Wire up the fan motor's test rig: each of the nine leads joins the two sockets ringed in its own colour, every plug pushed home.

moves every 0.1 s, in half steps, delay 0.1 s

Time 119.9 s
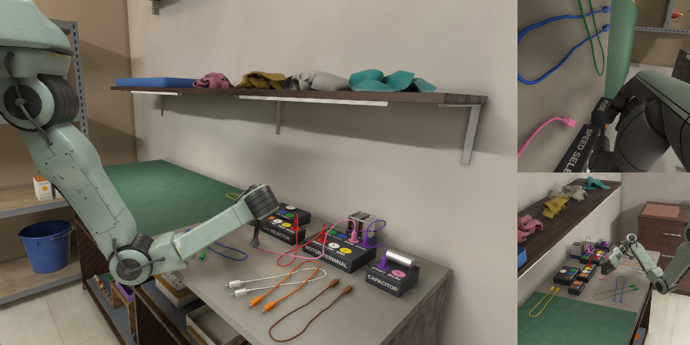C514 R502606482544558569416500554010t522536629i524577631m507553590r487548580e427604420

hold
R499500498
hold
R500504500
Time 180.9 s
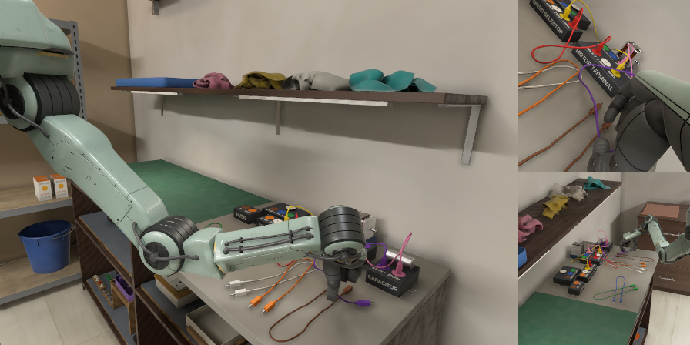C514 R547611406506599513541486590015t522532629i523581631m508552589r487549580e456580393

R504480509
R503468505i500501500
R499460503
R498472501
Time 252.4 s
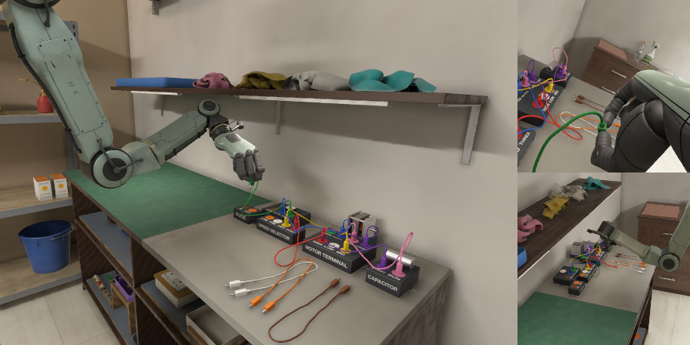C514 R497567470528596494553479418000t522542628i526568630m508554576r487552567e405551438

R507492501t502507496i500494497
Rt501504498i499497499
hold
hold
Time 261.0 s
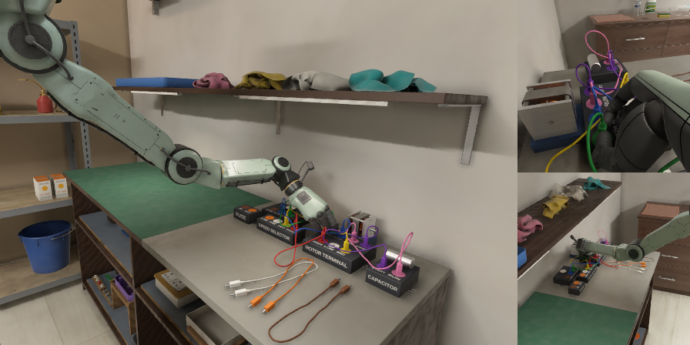C514 R561608481558581511523497403000t522543629i525568631m508554576r487552568e447552457

hold
hold
R499508498
hold
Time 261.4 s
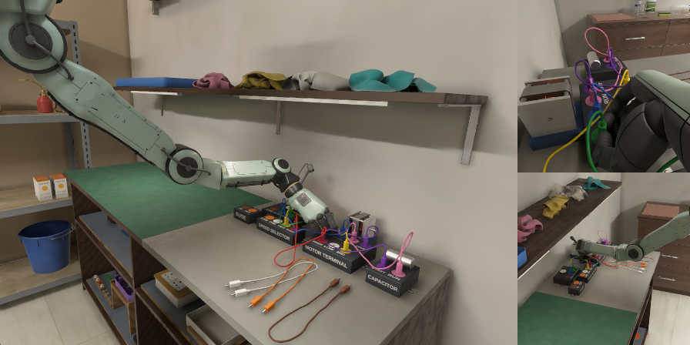C514 R561609481558581511523497403000t521543629i525568632m508554575r487552568e447552457

hold
R500504500t504521488i504480486m500499503r500499502
R500500500t502510496i501491495m500498509r500497507
Rt501501500i500500499m500499508r500499508
R499496498t501500500i500502499m500498509r500499507
R492472497t501496500i499506499m500500506r500499506
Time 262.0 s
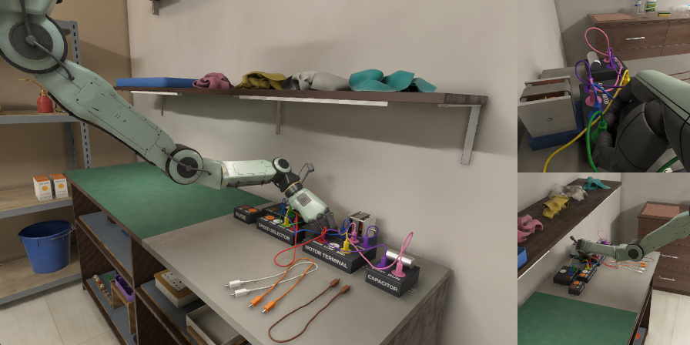C514 R561609481557581511523497403000t521543629i524569632m508552583r487550575e447552457

R483444493498500501500t501492500i499509498m500500505
R471432470488496508500t501492500i499509499
R464432446475492517500t500496500i499504500r500500501
R460452424465490529500i500500501
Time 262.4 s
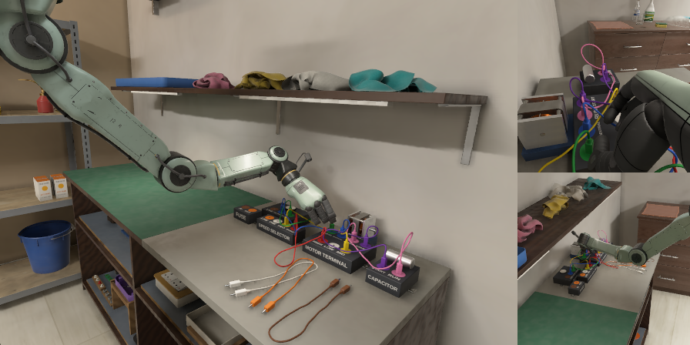C514 R556598476553584507525492404012t523535629i523579630m508552589r487548579e443557454

R455476406457488539500
R452496399455486545500
R451506397456486547500i500499500
R445512400458488550500
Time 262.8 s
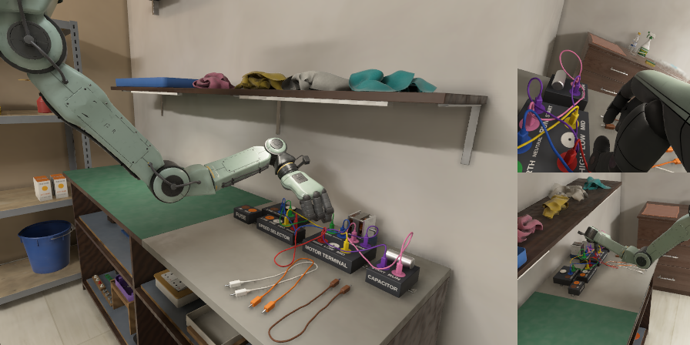C514 R544593455527595484540473412011t522535629i523578631m508552589r487549580e440563448

R442512402460490554500
R439510405463490556500
R436508407467492559500
R429512408471492562500
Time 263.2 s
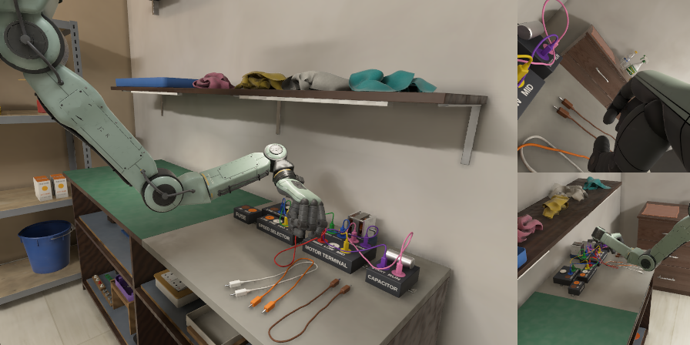C514 R530596432491590458559471425011t522535629i523577631m508552589r487549580e437567442

R426514414475492562500
R425530421479494562500
R429550430482496558500
R447562448487498545500
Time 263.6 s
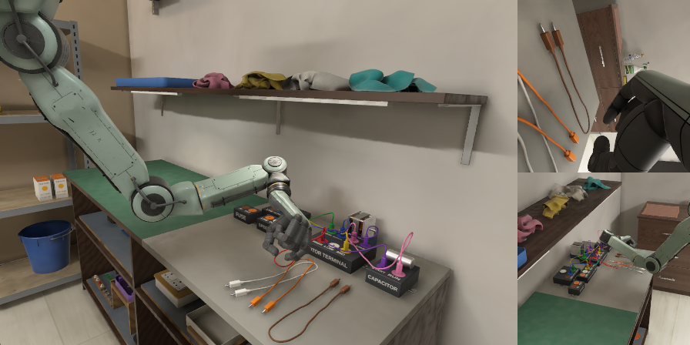C514 R512600413456569442573490432011t522535629i523577631m508552589r487549580e433571435

R467564470491500527500
R486542489497500513500
R496514497
R500500500
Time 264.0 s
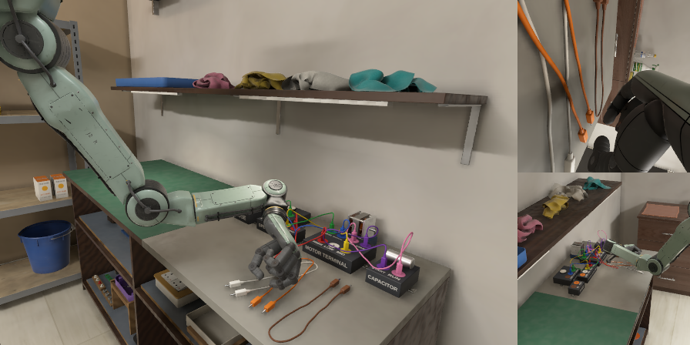C514 R505610407445557439574500433011t522535629i523577631m508552589r487549580e431572433

hold
R500502500
R497518499500492500500
R494538496500486500500
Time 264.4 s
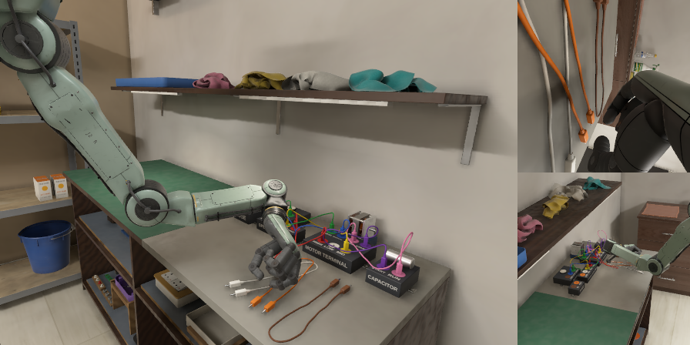C514 R505611407446557438575500434011t522535629i523577631m508552589r487549580e431572432

R493540495502488499500
R496530497
R494518492500498500500
R487506484
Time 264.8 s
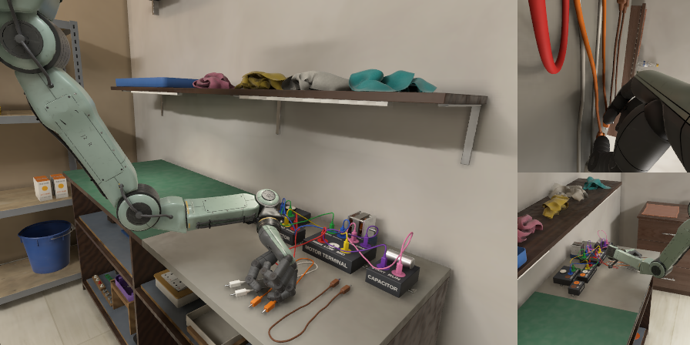C514 R504619406450557435579500439011t522535629i523577631m508552589r487549580e426575431

R482502478
R481502476t500501500i500499500
R487502482
R495504494t501503499i501496499m500500499r500500499
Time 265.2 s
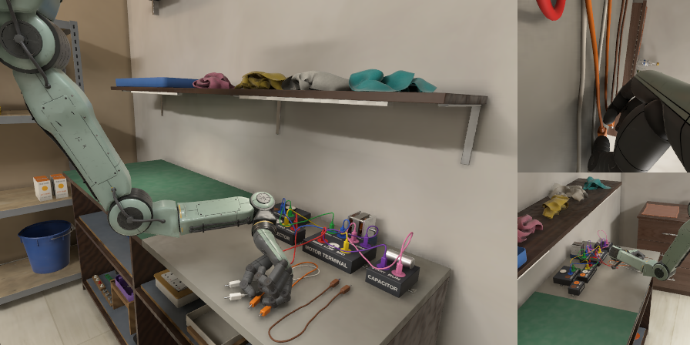C514 R500619402450557435579500439010t522535629i523577631m508552589r487549580e422577429

R500504500t501506497i501494497m500500496r500500496
Rt501510496i502491496
Ri502491496m500500496r500500496
R500502500t501506498i501494498m500500496r500500497
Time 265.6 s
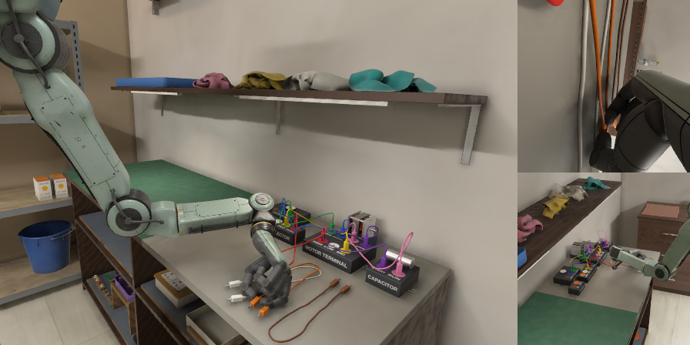C514 R500619401450557435579500439000t523542626i525571628m508552586r487549576e422577428

R500502500500500500500t501505499i501494498m500500496r500500497
Rm500500496r500500497
Rt500506498i501493498m500500496r500501497
Rt500507498i501492498m500500496r500501497
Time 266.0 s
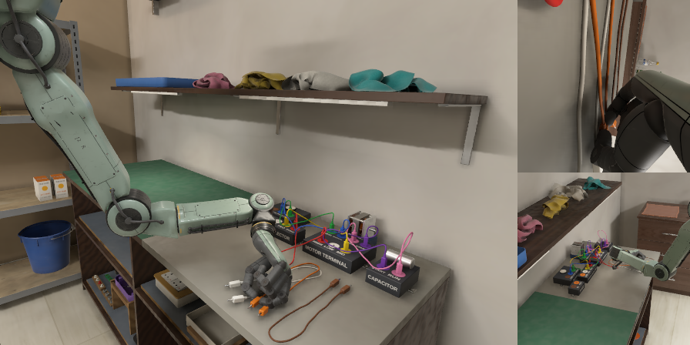C514 R500619401450557435579500439000t523543626i525570629m508552581r487549572e422577428

Ri501492497r500501497
Rt501508497i502491496m500501498r500501497
R498502501500500500500t501509497i502490496m500501498
R497480513504498487500t502512495i503487494m500502498r500502499
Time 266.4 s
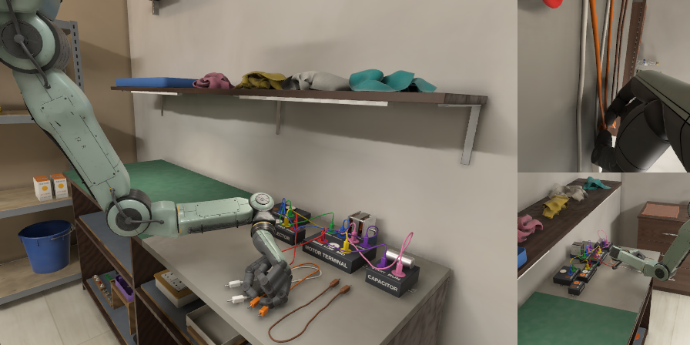C514 R500619401450557435579500439000t522544627i524570630m508553577r487550568e422577428

R499454530511494472500
R502438557520492459500r500501499
R502434584527492451500t502513494i501486493
R504440601532494448500
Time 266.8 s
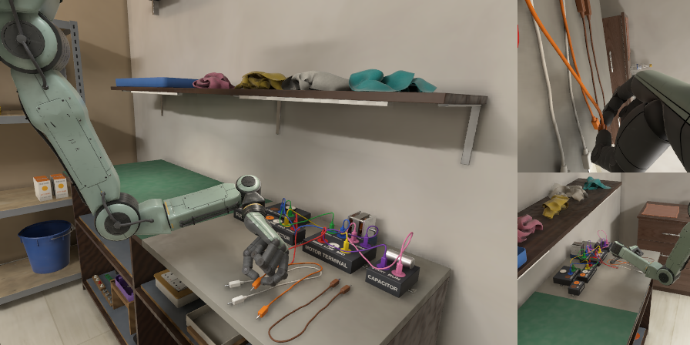C514 R501610411470575441580486442000t523544628i527569630m508554575r487552567e414580428

R506450611539496449500
R509456616544498453500
R510462618548500458500
R513468619551504463500
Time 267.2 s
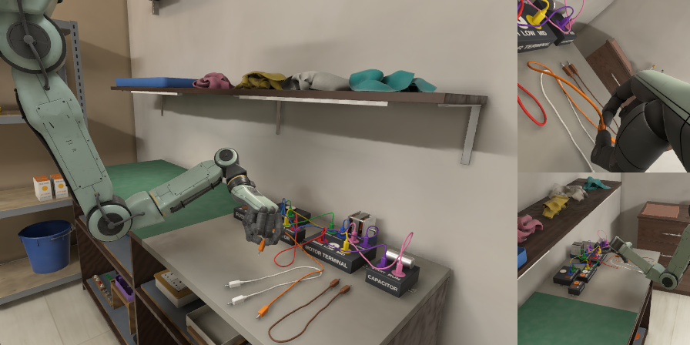C514 R504599437504594466575475438000t523544628i527569631m508554575r487552567e407582430

R513474619552506470500
R513480621552508474500
R514486623551510481500
R515490624547510487500
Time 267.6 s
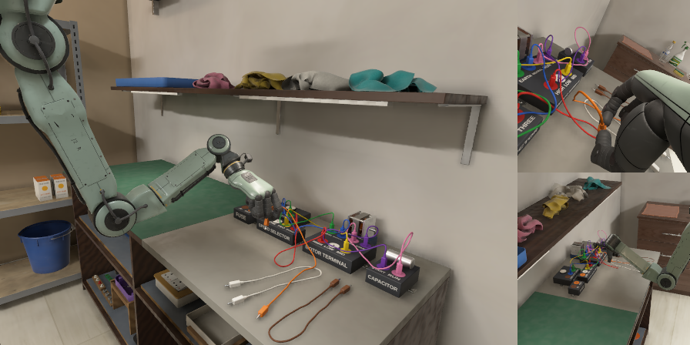C514 R508594464525597503566485427000t523544628i527569631m508554575r487552567e408581434

R516496626542510495500
R519506627536510500500
R520518624528508506500
R516532604514506511500
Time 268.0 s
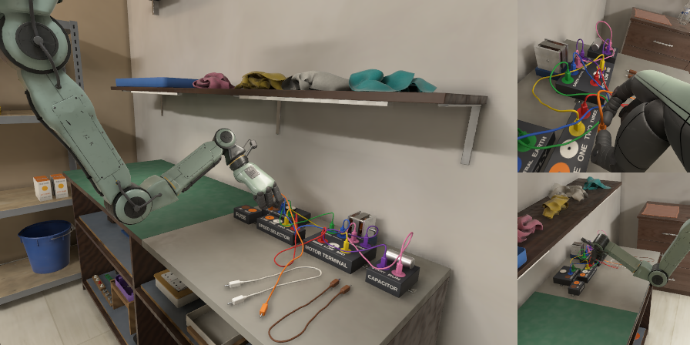C514 R512594493530591528560505420000t523544628i527569631m508554575r487552567e414577444

R513548574503504514500
R507542541497502513500
R503518514t501514493i500486492
R501502502501500502500
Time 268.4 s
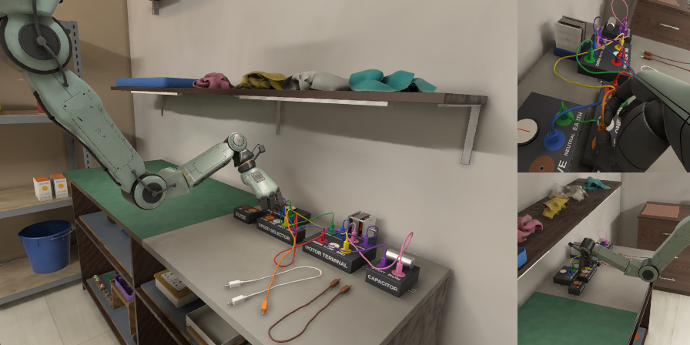C514 R514603507523593529556511418000t523544628i527569631m508554575r487552567e421570454

Rt501512494i500488493
Rt501508497i500491496
R500500500t501506497i499493496
Ri500493496
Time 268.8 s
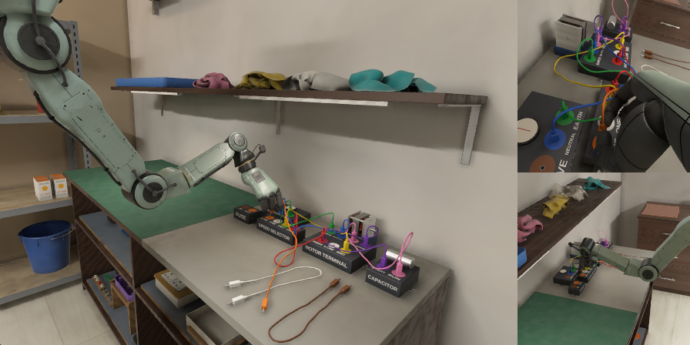C514 R514603507523593529556512418000t522544628i526569631m508554575r487552567e422570454

Rt501507497
hold
hold
hold
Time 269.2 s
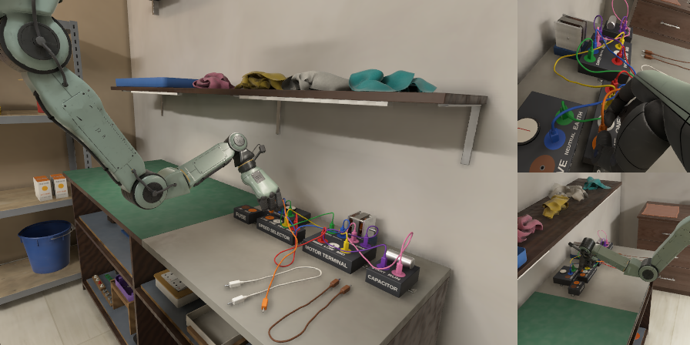C514 R514603507523593529556512418000t522543628i525569631m508554575r487552567e422570454

R497500499500500491500
R493500499501500479500
R490502498502500472500t501508497i501492496
R490502498501500470500t501507497i501493496
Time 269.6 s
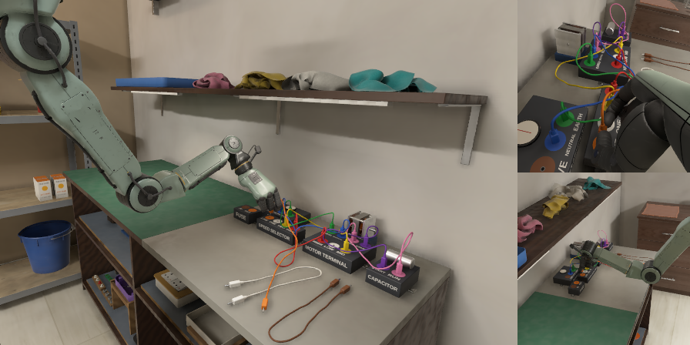C514 R513603507532590530557507418000t522543628i525569631m508554575r487552567e419572453

R491502500502500472500t501508497i501492496
R491502500502500477500t501507497i501493496
R496504500502500486500
R500504500
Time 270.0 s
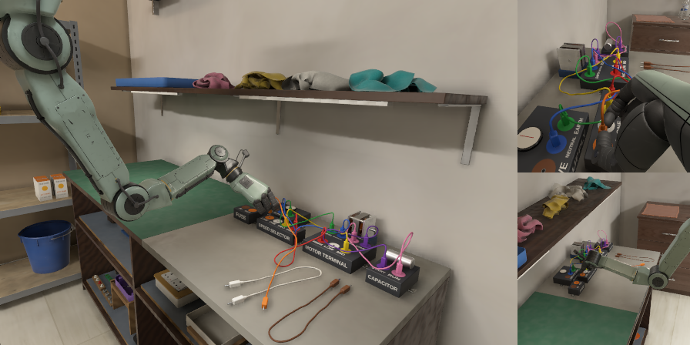C514 R512603507548582530558497418000t522543628i524569631m508554575r487552567e411577448

R500508500
R500510500
R500508500
R499508498
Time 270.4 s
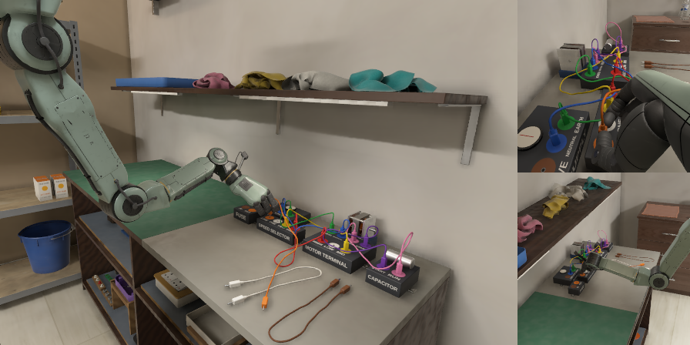C514 R512604507549582531558496418000t522543628i524569631m508554575r487552567e410577447

hold
R500504500t501508497i502492496
Rt501510496i502491495
Rt501511495i502489494
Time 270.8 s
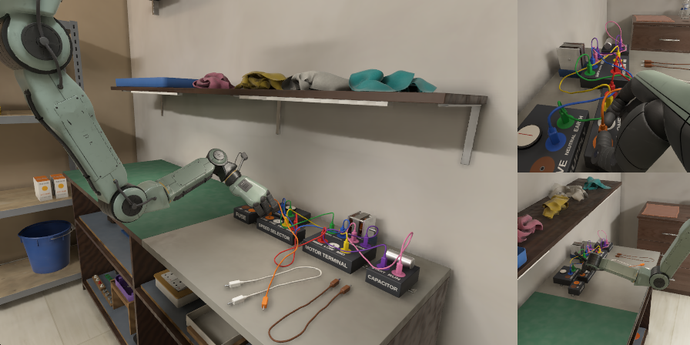C514 R512605507549582531558496418000t522543628i525569631m508554575r487552567e409577447

Rt501512494i502488493
Rt501514494i502487493
R502504499t502518491i503483490m500500501r500500501
R500508500t504525485i505476484
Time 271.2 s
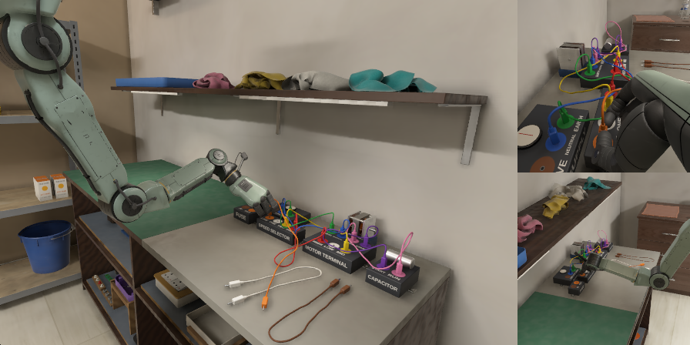C514 R512605507549582531558496418000t521543628i524569631m508554575r487552567e409577447

R500512500t504526484i505475483
R502514499
R501516497i504475482
R499516498m500500499r500500499
